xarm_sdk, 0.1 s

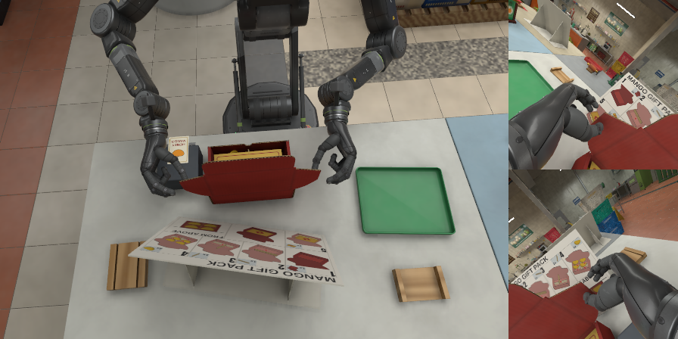R 633 -297 173, 68 68 -27, 71 -70 0, 30, tips 15 24 124, 24 69 126, 6 69 125, -10 41 66, -21 39 60. L 631 66 172, 69 -67 -27, -70 -72 0, 30, tips 15 -24 124, 23 -70 125, 7 -69 125, -10 -40 66, -22 -39 59. Base. Camera 925 -102 894, -40 0 -92, 7 100 -3
right.set_servo_cartesian([632.7, -296.7, 172.8, 179.9, -74.1, 45.3])
right.set_gripper_position(267)
right.move_thumb(14.5, 24.1, 124.4)
right.move_index(24.0, 69.4, 125.9)
right.move_middle(6.2, 69.1, 125.3)
right.move_ring(-9.8, 40.7, 65.6)
right.move_little(-21.4, 38.7, 59.7)
left.set_servo_cartesian([631.3, 65.8, 172.1, -179.0, -74.1, -45.0])
left.set_gripper_position(265)
left.move_thumb(15.1, -24.5, 124.3)
left.move_index(23.3, -69.6, 125.4)
left.move_middle(6.6, -69.1, 125.0)
left.move_ring(-9.9, -40.5, 66.1)
left.move_little(-21.6, -39.4, 59.1)
base.move(0.0, 0.0, 0.0)

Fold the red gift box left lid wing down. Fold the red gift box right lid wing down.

right.set_servo_cartesian([632.5, -283.6, 172.1, 180.1, -74.1, 45.1])
right.set_gripper_position(266)
right.move_thumb(14.7, 24.5, 124.4)
right.move_index(23.7, 68.9, 125.9)
right.move_middle(6.1, 68.7, 125.2)
right.move_ring(-9.8, 40.8, 65.6)
right.move_little(-21.2, 38.7, 59.7)
left.set_servo_cartesian([630.9, 52.7, 171.8, -179.0, -74.1, -45.0])
left.set_gripper_position(263)
left.move_thumb(15.3, -24.7, 124.3)
left.move_index(23.3, -69.7, 125.3)
left.move_middle(6.6, -69.2, 125.0)
left.move_ring(-9.9, -40.5, 65.9)
left.move_little(-21.3, -39.4, 58.8)
